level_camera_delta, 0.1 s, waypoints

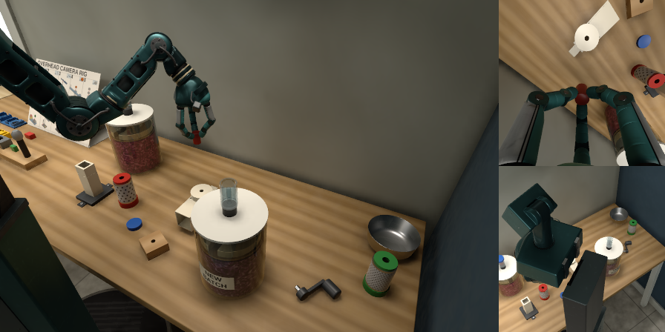R -154 434 773, 0 100 1, -98 0 22, 17, tips 0 -16 152, 15 8 152, -16 9 151. Base. Camera 671, 0 58 81, 100 0 0

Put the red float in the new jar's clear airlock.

R527465433499515500486t500508496i488494494m510494495 B500500500
